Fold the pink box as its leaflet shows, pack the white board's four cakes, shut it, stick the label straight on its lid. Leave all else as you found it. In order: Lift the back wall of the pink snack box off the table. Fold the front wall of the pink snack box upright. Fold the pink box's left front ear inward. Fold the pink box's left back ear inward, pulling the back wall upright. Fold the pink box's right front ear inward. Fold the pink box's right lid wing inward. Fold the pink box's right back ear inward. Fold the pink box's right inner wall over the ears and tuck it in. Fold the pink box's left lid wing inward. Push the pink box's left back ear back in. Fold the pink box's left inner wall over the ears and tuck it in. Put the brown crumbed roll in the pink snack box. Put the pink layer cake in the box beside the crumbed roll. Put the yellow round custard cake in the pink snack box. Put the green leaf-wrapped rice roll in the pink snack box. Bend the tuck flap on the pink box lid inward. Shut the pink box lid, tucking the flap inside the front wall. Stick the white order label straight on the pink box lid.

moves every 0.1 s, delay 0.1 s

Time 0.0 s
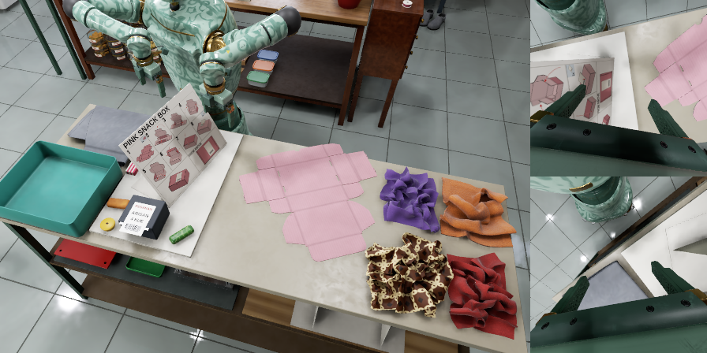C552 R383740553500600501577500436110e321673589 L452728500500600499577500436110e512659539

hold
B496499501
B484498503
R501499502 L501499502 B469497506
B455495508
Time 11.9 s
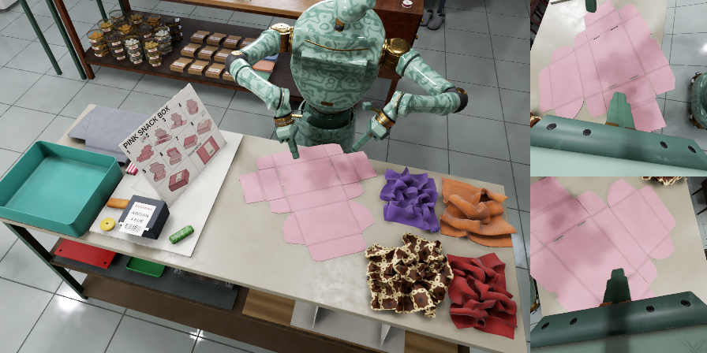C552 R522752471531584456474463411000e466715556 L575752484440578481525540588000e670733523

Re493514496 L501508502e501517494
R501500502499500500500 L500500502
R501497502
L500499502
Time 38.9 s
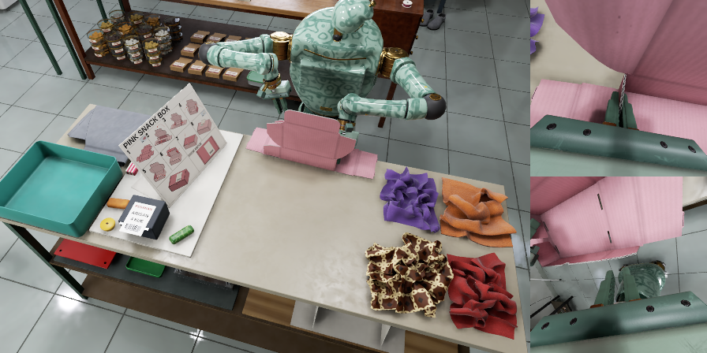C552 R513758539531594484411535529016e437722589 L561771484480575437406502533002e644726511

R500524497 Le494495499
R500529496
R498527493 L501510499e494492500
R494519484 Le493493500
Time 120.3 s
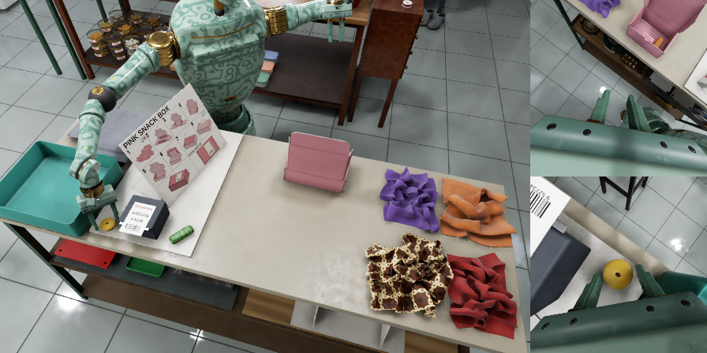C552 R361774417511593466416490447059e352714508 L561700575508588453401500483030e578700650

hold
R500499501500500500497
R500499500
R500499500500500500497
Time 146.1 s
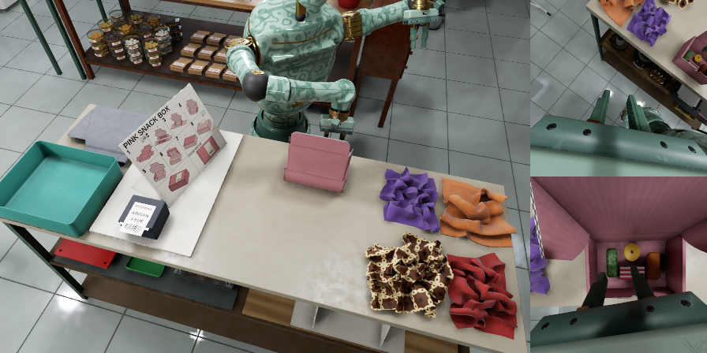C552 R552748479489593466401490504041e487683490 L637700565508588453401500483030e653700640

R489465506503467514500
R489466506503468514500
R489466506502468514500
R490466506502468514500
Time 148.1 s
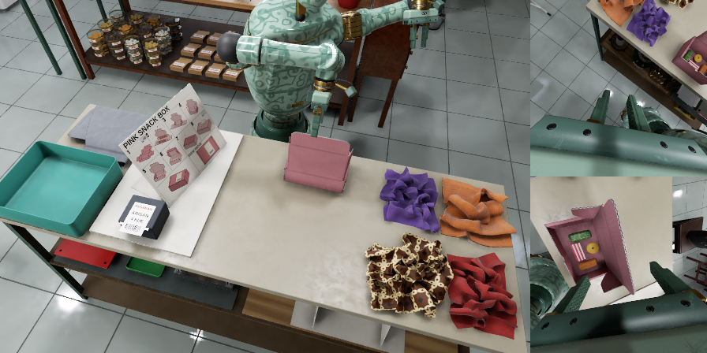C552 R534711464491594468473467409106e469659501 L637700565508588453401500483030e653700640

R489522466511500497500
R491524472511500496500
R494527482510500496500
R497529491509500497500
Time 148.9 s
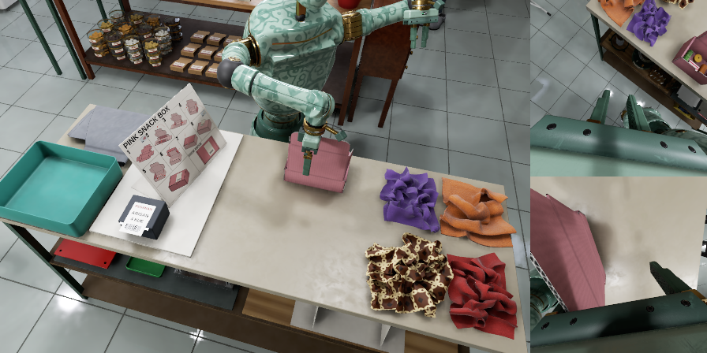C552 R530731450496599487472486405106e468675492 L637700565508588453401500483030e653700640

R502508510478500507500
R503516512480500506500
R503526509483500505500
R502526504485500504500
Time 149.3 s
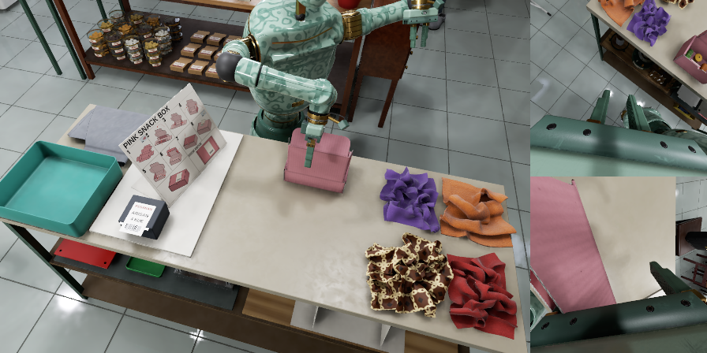C552 R531734455488591460474459413106e468671494 L637700566508588453401500483030e653700640

R501523501487499504500
R499521499489500503500
R499514500493500502500
R501502505496500501500
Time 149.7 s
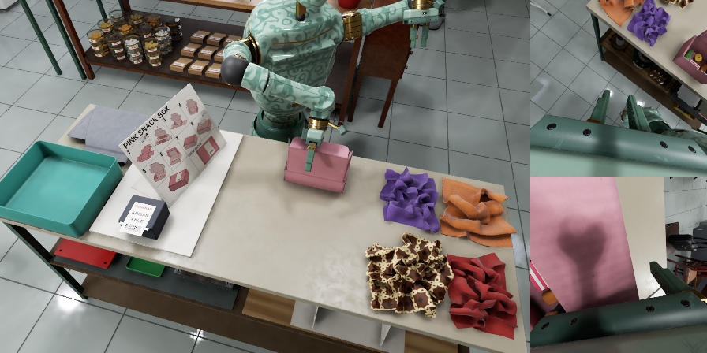C552 R531743455484583446476444421106e471673493 L637700565508588453401500483030e653700640

R504485515
R506473523500500500500
R508467528502500500500
R508467528503500500500
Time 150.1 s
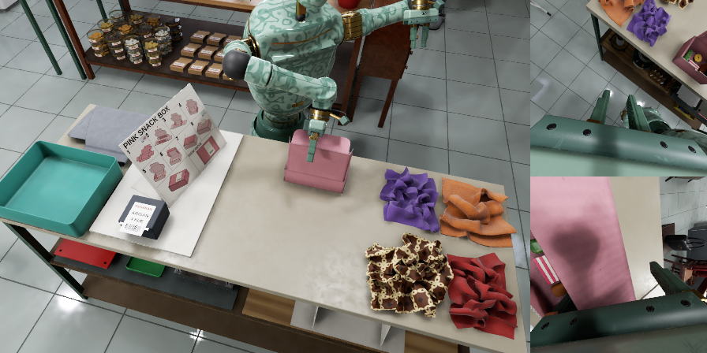C552 R533736462484582445477443422106e473669495 L637700565508588453401500483030e653700640

R506465522507500498500
R503464513512500497500
R499463501519500495500
R496464492524500493500
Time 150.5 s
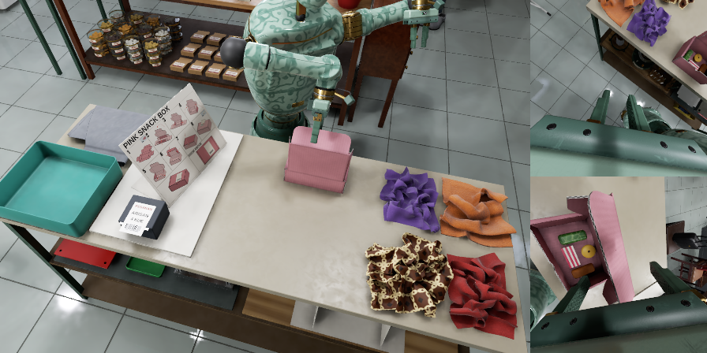C552 R535722470487589456475454415106e472662499 L637700565508588453401500483030e653700640

R494470482527500492500
R493479477526500492500
R495489484517500494500
R498496494
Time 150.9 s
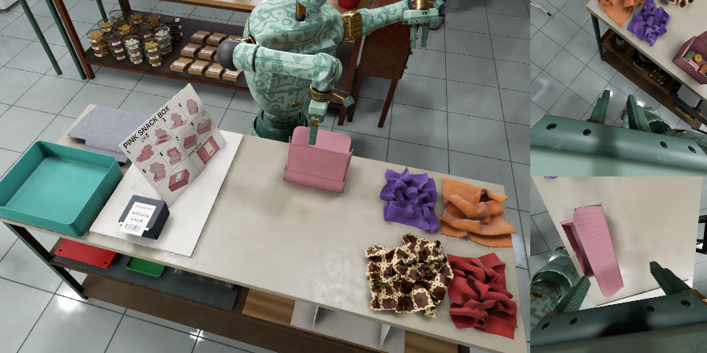C552 R533710462498600493472493404106e469664498 L637700565508588453401500483030e653700640

hold
hold
R500500500499500501460
R500501500500500501460
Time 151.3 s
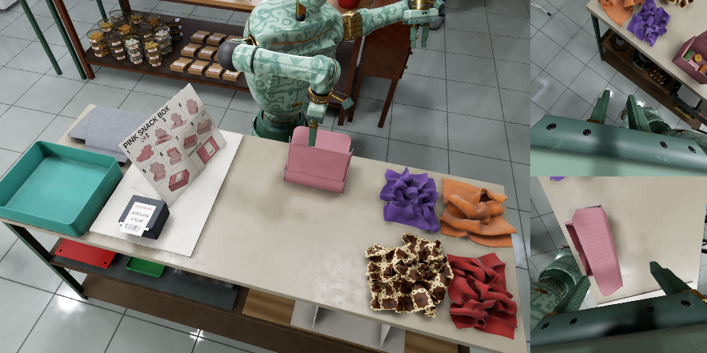C552 R533710462498600493472493404104e470664498 L637700565508588453401500483030e653700640

R500505502502500500460
R501511505504501499479
R502517506504501498500
R502522507504500498500
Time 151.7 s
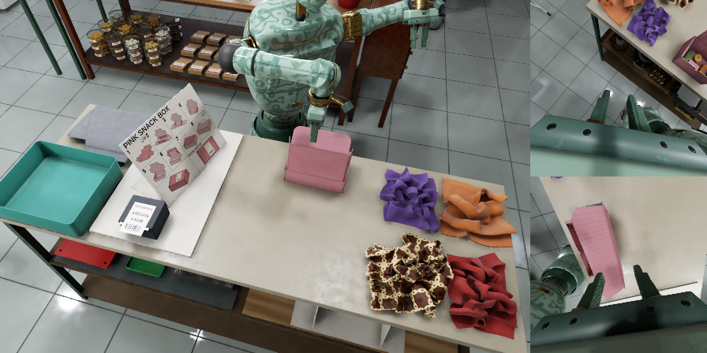C552 R534713463499600497471497404052e470665497 L637700565508588453401500483030e653700640

R502524508503500499500
R502524508
R501523506
R500524503
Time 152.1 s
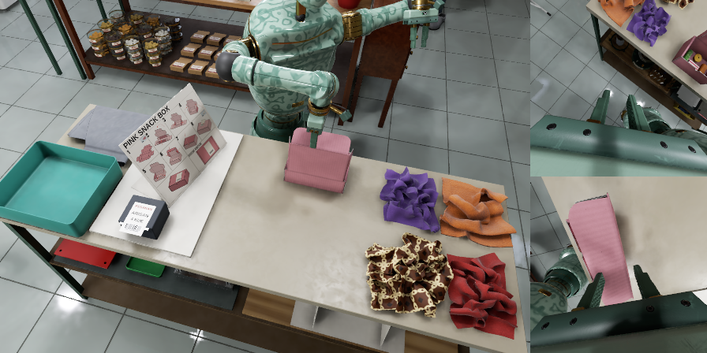C552 R535723466500600500471500404052e468670494 L637700565508588453401500483030e653700640

R499525499
R499524496
R498515497
hold
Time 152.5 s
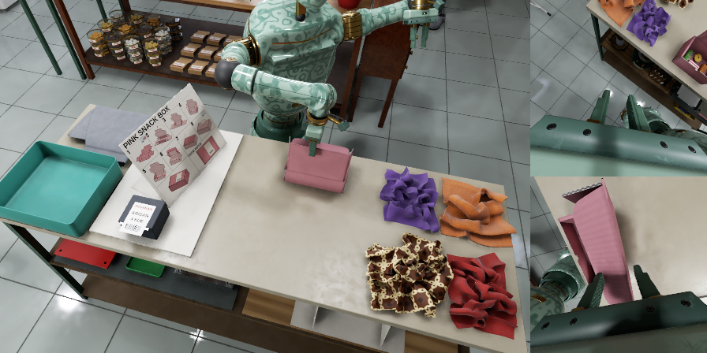C552 R534733466500600501471501404052e466676491 L637700565508588453401500483030e653700640

R499501500
hold
R499501500499500501485
R500503502498500501500
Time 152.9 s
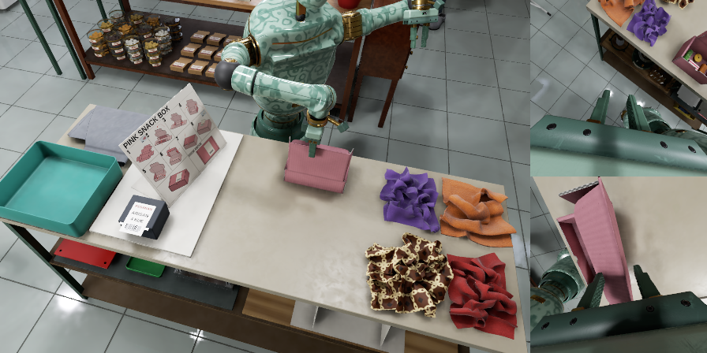C552 R534733466500600500471500404038e466676491 L637700565508588453401500483030e653700640

R501505506496500501500
R504509514491500503500
R506512521486500505500
R508515525482500506500
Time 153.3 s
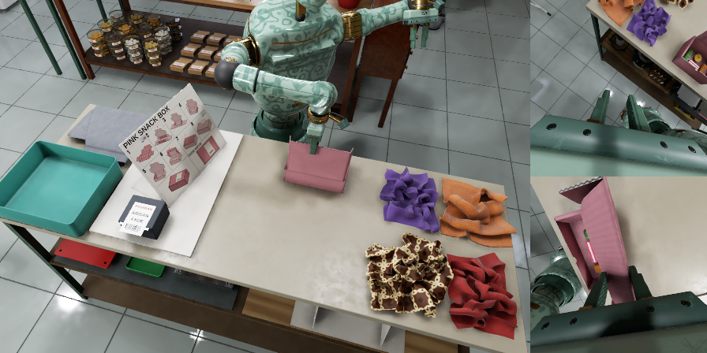C552 R536736470497600491471491405037e466675492 L636700565508588453401500483030e653700640

R508517525481500506500
R507520524481500506500
R506521521482500505500
R505524519484500505500
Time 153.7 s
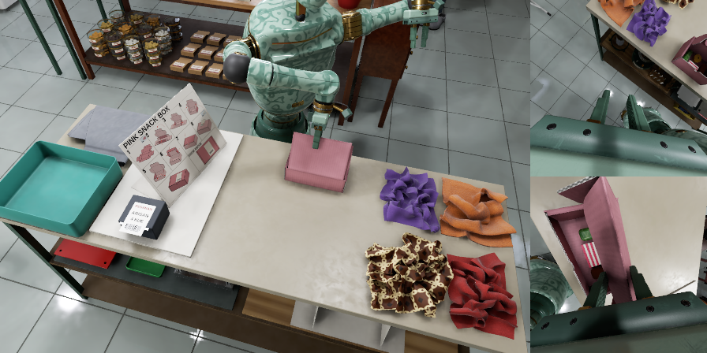C552 R539742479489593464473462411039e473671493 L636700565508588453401500483030e653700640

R504526516487500504500
R503524511488500504500
R502523509489500504500
R502524507489500503500
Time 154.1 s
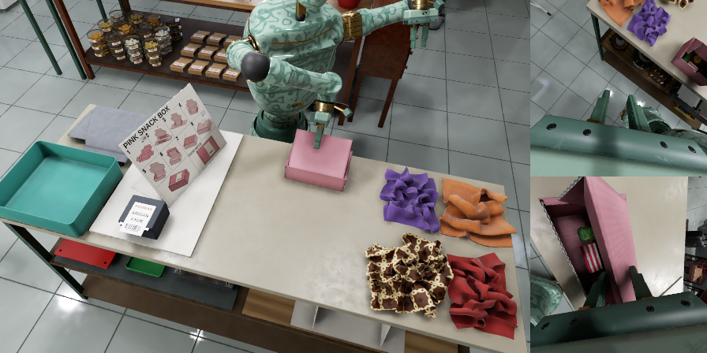C552 R540752485484582446476443421038e487671495 L637700565508588453401500483030e653700640

R501524505491500503500
R500516502495500502500
hold
hold
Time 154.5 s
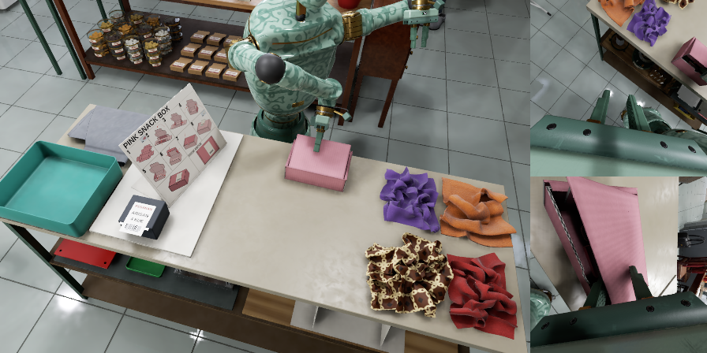C552 R541759487481575437478434428038e498675497 L637700565508588453401500483030e653700640

hold
R500501501504501499516
R500501502509501497500
R501500505519500494500
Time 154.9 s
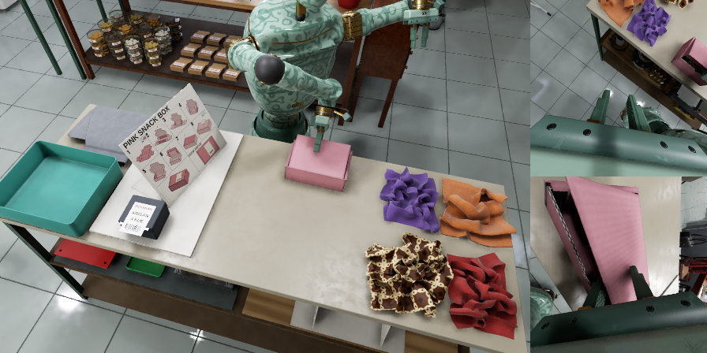C552 R541759488482578440477437426054e497675497 L637700565508588453401500483030e653700640

R501499506527500492500
R501499505532500490500
R500500503534500490500
R500506502534500490500
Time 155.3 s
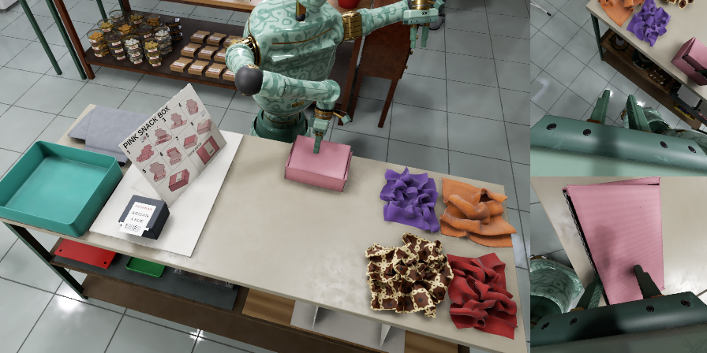C552 R542759490492596474472473408055e482680490 L637700565508588453401500483030e653700640

R500511501531500490500
R499511500521500493500
R499508499510500497500
hold
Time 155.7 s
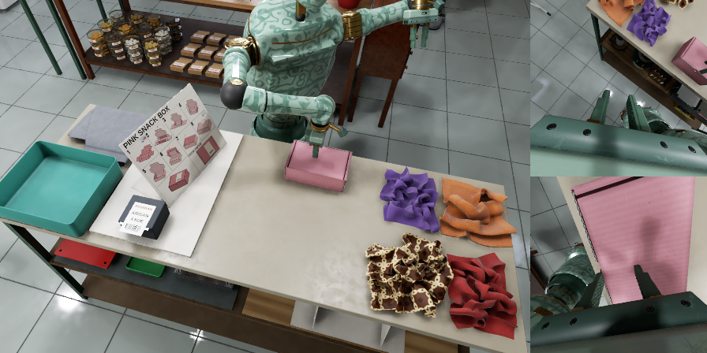C552 R542761491503600508471508405053e470691487 L637700565508588453401500483030e653700640

hold
R497485500502499500500
R492470499502498501500
R483464498501496502500
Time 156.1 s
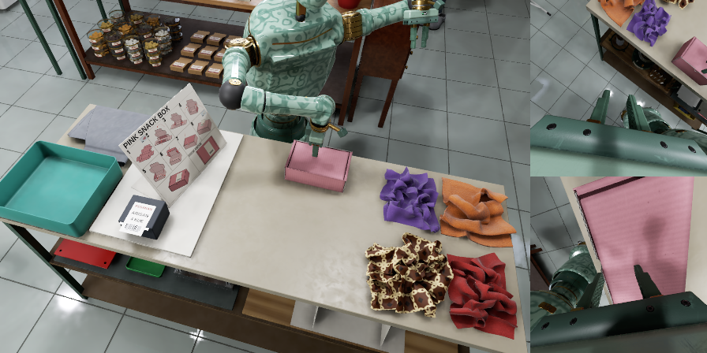C552 R541757490503599510472511405054e469691487 L637700565508588453401500483030e653700640

R474469497502493504500
R462475494504489507500
R453480491505487508500
R447482491505485509500
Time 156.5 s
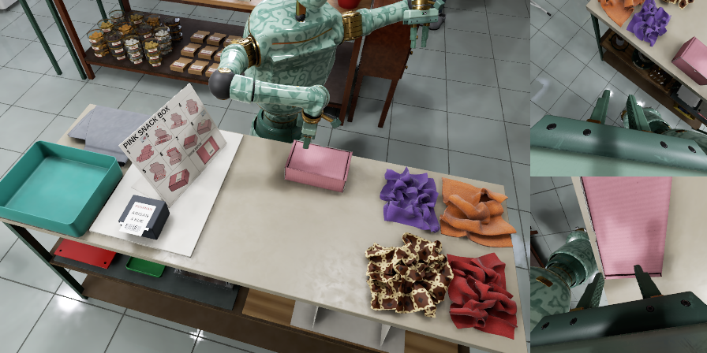C552 R528745488494599514483513402054e461683489 L637700565508588453401500483030e653700640

R445482491505485509500
R444482490505484510500
R444482490505484510500
R444482490505484510500
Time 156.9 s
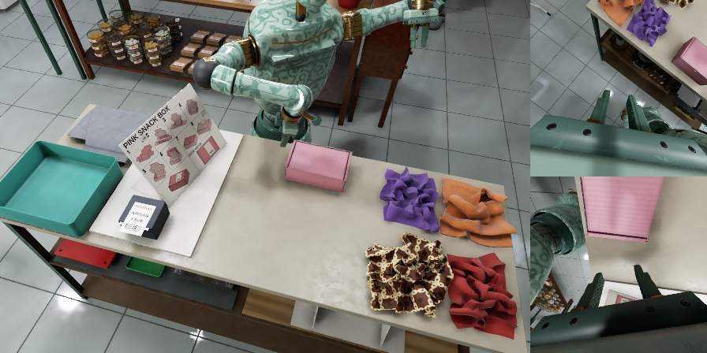C552 R506738484479596518503519402054e449677494 L637700565508588453401500483030e653700640

R444483490504485510500
R443482489504484510500e477491515
R447483490505485510500e479495513
R467489494503491507500
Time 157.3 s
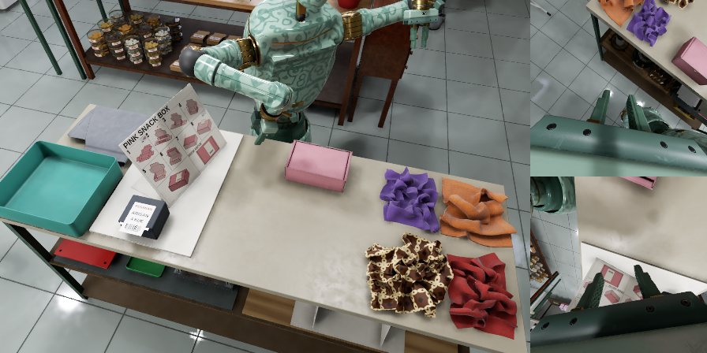C552 R483730480463591518522527406054e439671501 L637700565508588453401500483030e653700640

hold
R498499499
hold
R499500500
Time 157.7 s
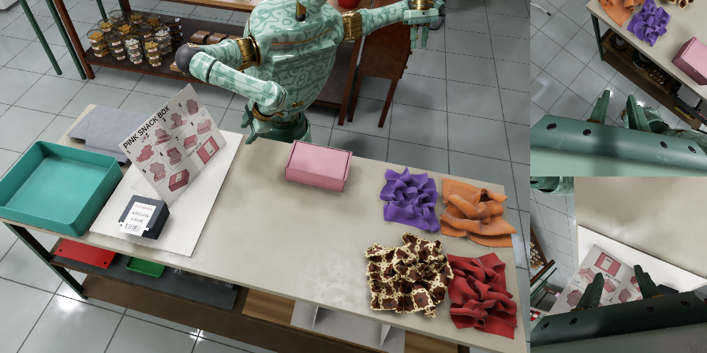C552 R477729479459589518526530408054e436670503 L637700565508588453401500483030e653700640

B503501503
B507502508
B513503514
B517504520
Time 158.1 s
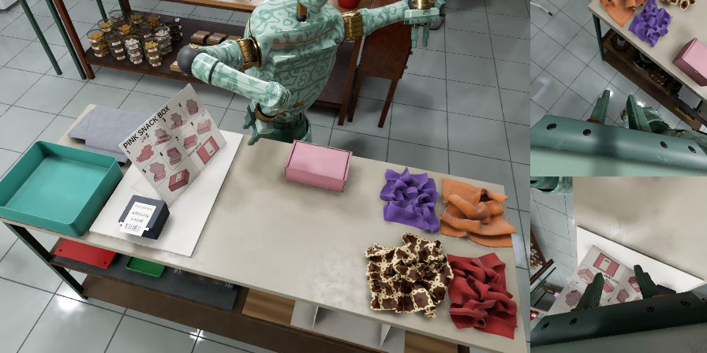C552 R480729477458589517527530408054e438670501 L638700566509588453402500482030e654700640

B521505524
B523506526
B524506527
B524506527
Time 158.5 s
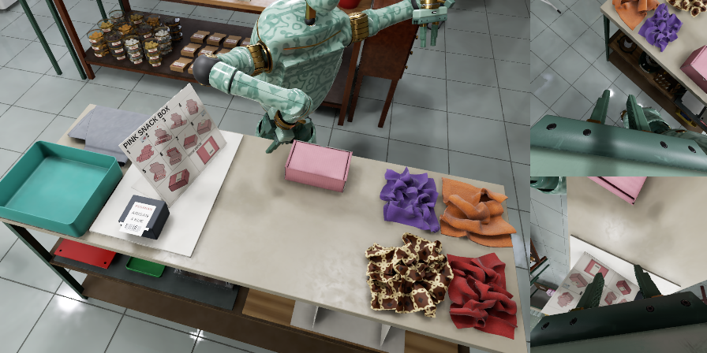C552 R496729467457589514533530411054e451670489 L647700567512588454403500475030e657700643

B523506526
B520505522
B516504518
B512503513
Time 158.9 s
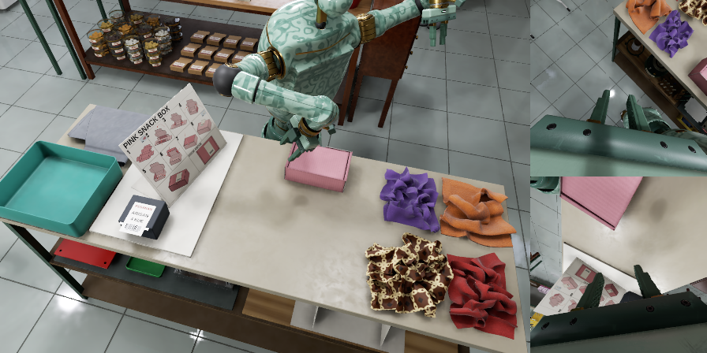C552 R514729458456589511540530414054e469670476 L657700570515588455405500468030e661700646

B507502507
hold
hold
hold
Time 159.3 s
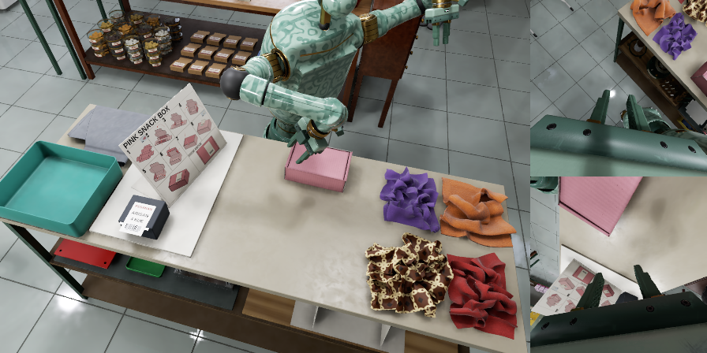C552 R517729457456589510541530414054e472670474 L659700570516588455406500466030e662700647

hold
hold
R500502500 L500502500
R500508500e501505499 L500508499e501508498
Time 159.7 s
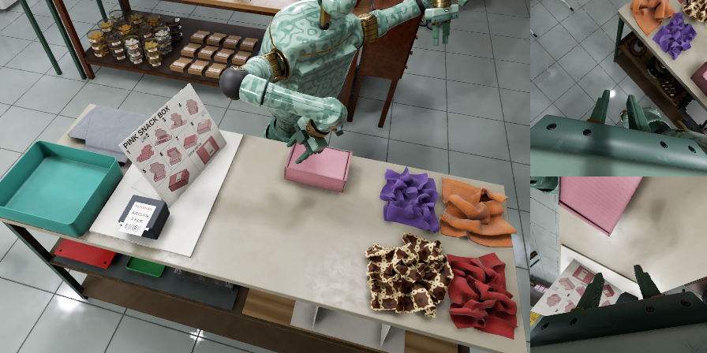C552 R517729457456589510541530414054e472670474 L659700570516588455406500466030e662700647

R500517499e502513497 L501516499e503518496
R501524499501500501500e501520495 L501524499501500501500e503524497
R501528499e501523493 L501528499e500525501
R500523500e500520495 L500523500e500521501
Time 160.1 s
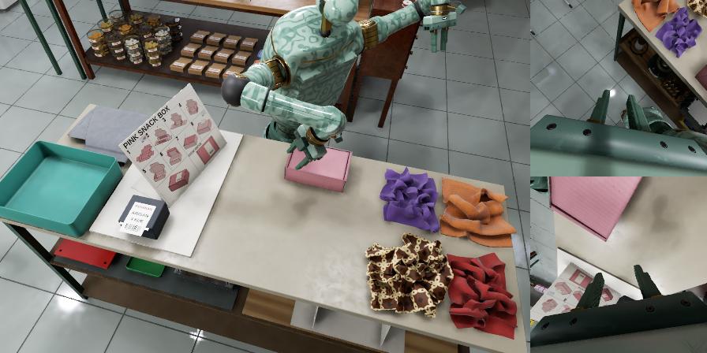C552 R517737457455589511541531414054e473675472 L659709569515589456406499466030e663707646

R499519501e499519496 L499519501e499519501
R500517501e498518496 L499518500e498516503
R500515501e499517497 L500515500e497513504
R500517501e498518497 L500516501e494512506
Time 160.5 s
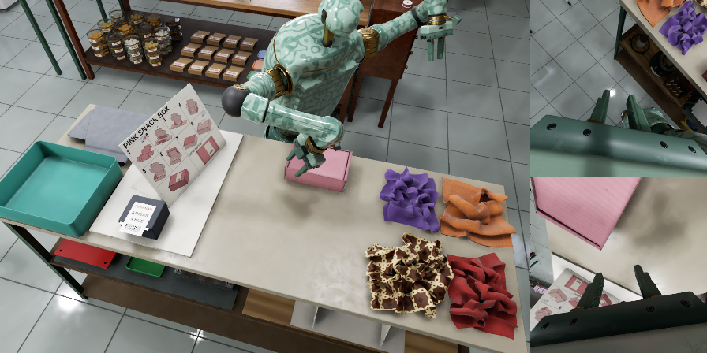C552 R517747457455589510541531414054e473685470 L659718569516589456406500466030e662716648

R499520501e498522496 L499519502499500500500e491513510
R499518501e497521496 L499518502e488511512
R499511502e497517498 L498511502e486505511
R499503502499500499500e497508501 L498503502499500500500e485496511
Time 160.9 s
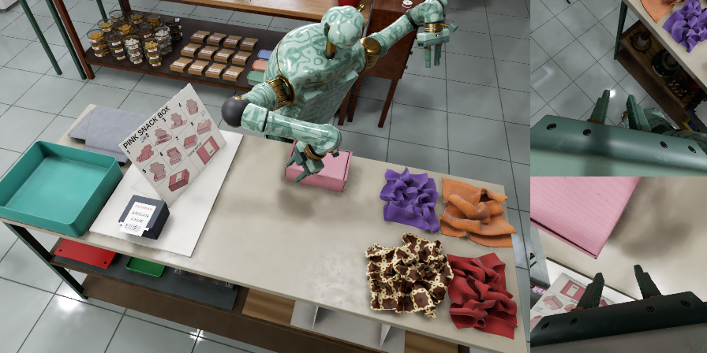C552 R517754457455589510541531414054e472694468 L659725570516588456406500466030e657720652

Le490494508
R499498501 L499499502
hold
hold
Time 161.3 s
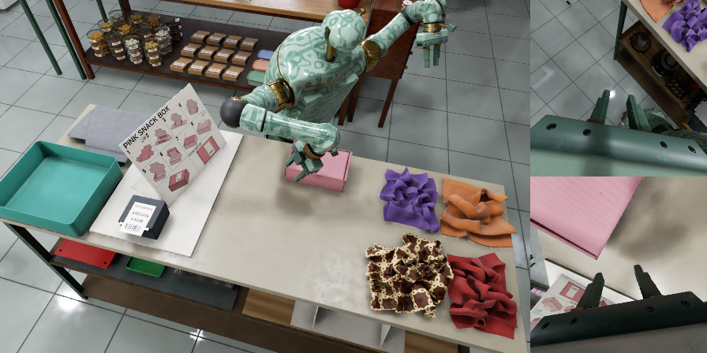C552 R517753457456589510541530414054e471694469 L659725570516588455406500466030e655718654

R507494480498503488472e487517497
R514487461496506475500e477532495
R516487454495508469500e475539495
R517488457495508469500e479538496
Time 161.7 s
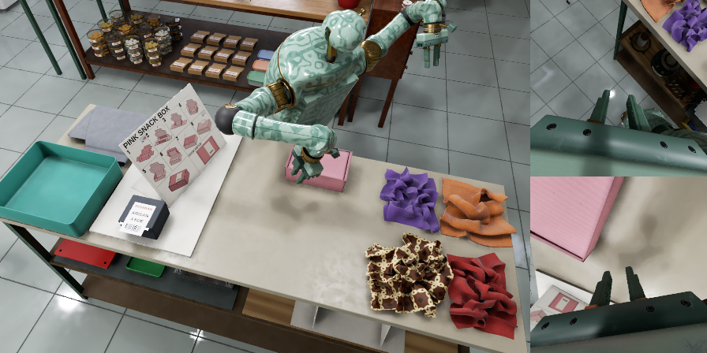C552 R521750447478597508542517411026e466700468 L659725570516588455406500466030e655719654

R518489462495510468500
R517489466496512468500
R517489471496513468500
R518488473497514468500
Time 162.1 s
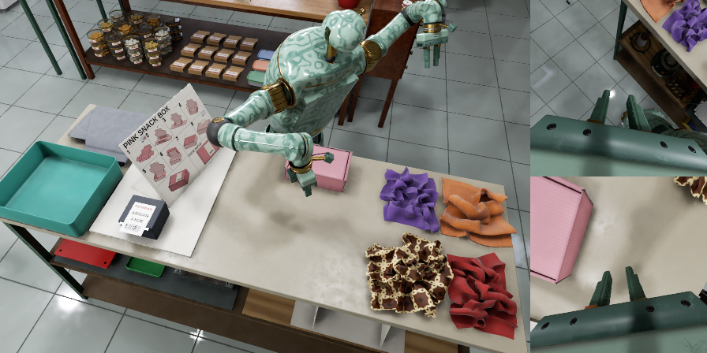C552 R528746431524597502530494405026e458714467 L659725570516588455406500466030e655719654

R518486475498515468500
R516484476498516468500
R514482476499517469500
R512479475500517469500
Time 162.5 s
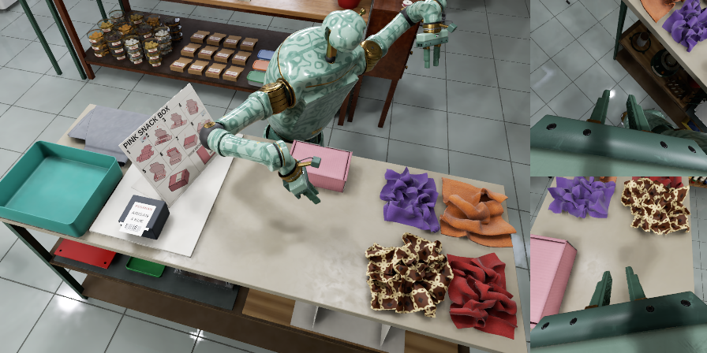C552 R535740421563577489503484401026e451722471 L659725570516588455406500466030e655719654

R509477473501518468500
R505476472502518469500
R501474470502519469500
R497474468503519470500
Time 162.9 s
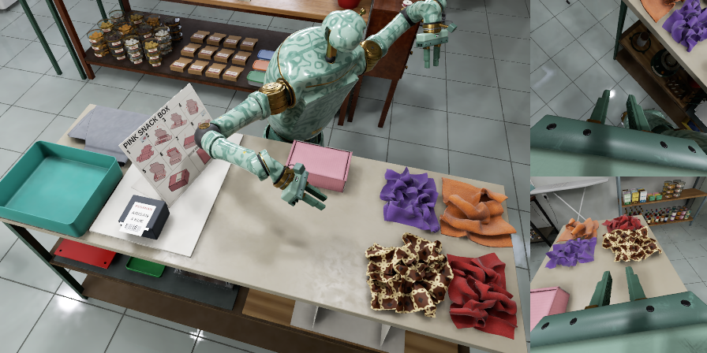C552 R539730407586540468468494406026e445728476 L659725570516588455406500466030e655719654

R491475465503520470500
R486476463503520471500
R480478462503521471500
R476481463503520473500
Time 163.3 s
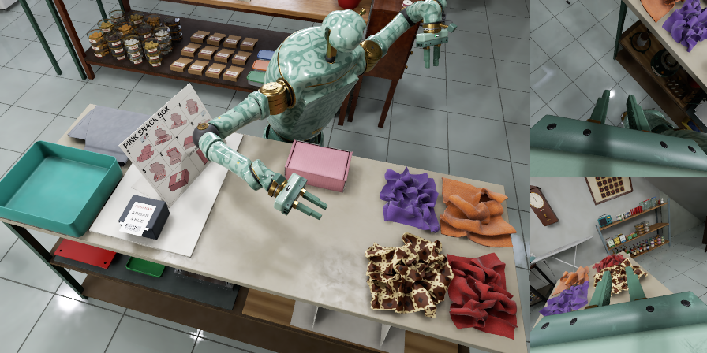C552 R535721394584510447446513417026e443729478 L659725570516588455406500466030e655719654

R480488474502515480500
R488494485500509488500
R491496490500506492500
R491497491500505494500
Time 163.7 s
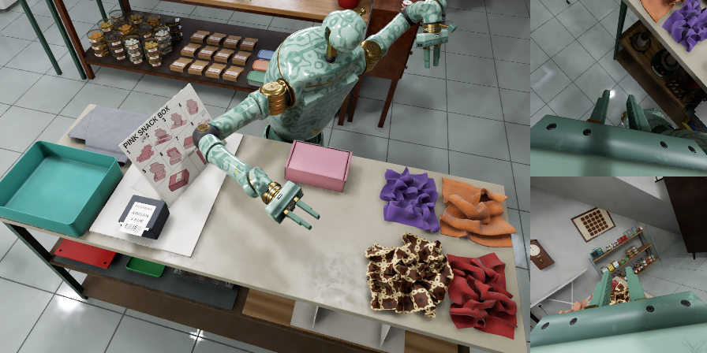C552 R528716384573492432437530429026e443730478 L659725570516588455406500466030e655719654

R491497491500505494500
R491497491500505493500
R490497491501505493500e502504499
R490498491500505493500e502505499
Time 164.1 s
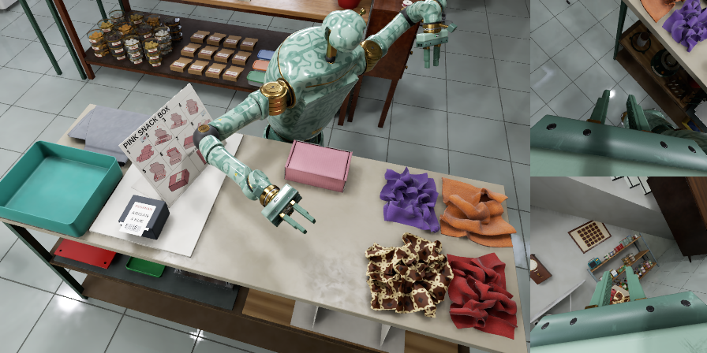C552 R524715380566486427435537434026e443731477 L659725570516588455406500466030e655719654

R480498484500510488500e502504499
R465496477500517480500e503509498 Le501500500
R454499475500521476500
R446506473500524473500
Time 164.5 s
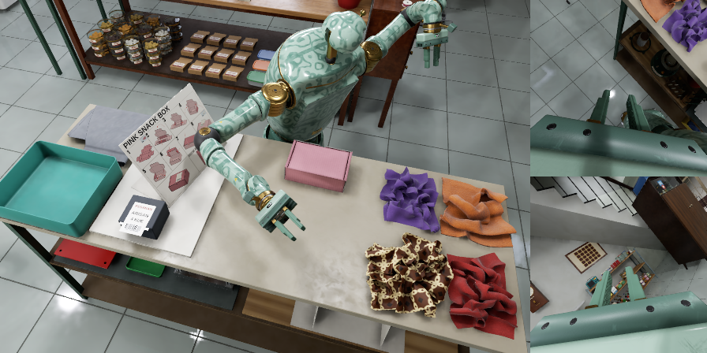C552 R514714373550475417434550445026e444733477 L659725570516588455406500466030e655719653

R445508480498524474500
R446510487497523476500
R446514493497523477500
R446518498497523477500
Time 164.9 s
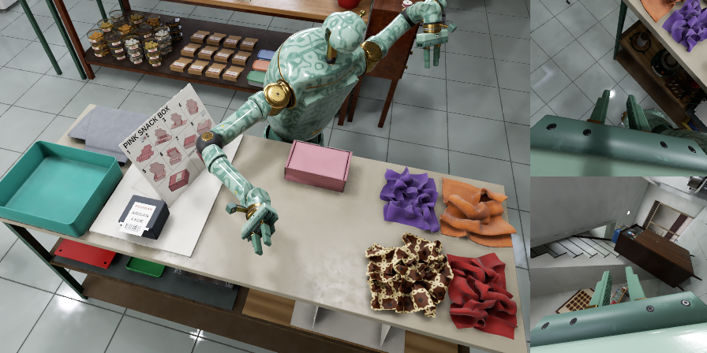C552 R491718365507462408441573465026e446737475 L659725570516588455406500466030e655719653

R447520504496523478500
R448520509496523479500
R449522514496523480500
R451523518497523481500
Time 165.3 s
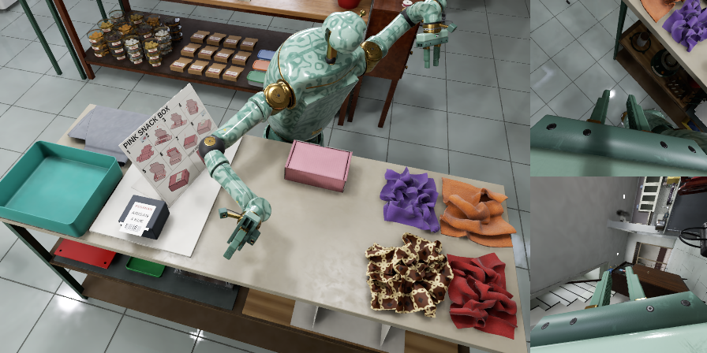C552 R469726367465461415458588478026e447740474 L659725570516588455406500466030e655719653

R452523522497524482500e504513500
R454523525497524482500e504513500
R455525528498524483500e503510500
R457524529499524484500e502506499
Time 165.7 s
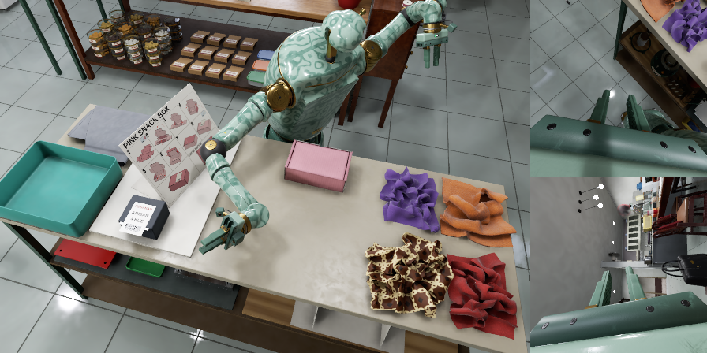C552 R448736376431472434475596485026e448744474 L659725570516588455406500466030e655719654

R457523531500525485500
R457522531501525485500
R456522530502526486500
R454521529504526487500
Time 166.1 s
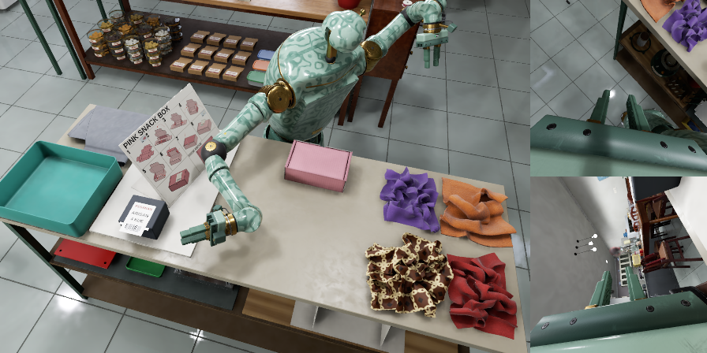C552 R430746389408489463492599491026e448746474 L659725570516588455406500466030e655719654

R453521525506525489500
R452520522507524490500
R467515515505517492500
R486507507
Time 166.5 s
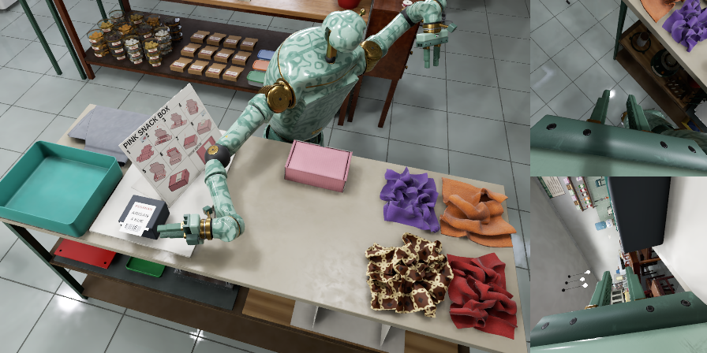C552 R410754399400504497504600499026e452750472 L659725570516588455406500466030e655719654

hold
R500499500
hold
hold
R492501497
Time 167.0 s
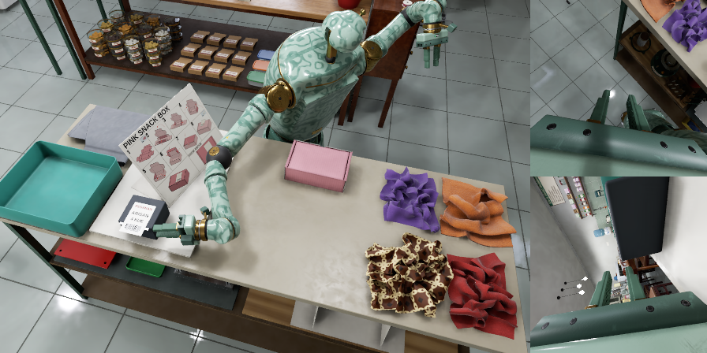C552 R409755399400507500507600500026e453750471 L659725570516588455406500466030e655719654

R484502495
R481503496
R482502498
R483501499
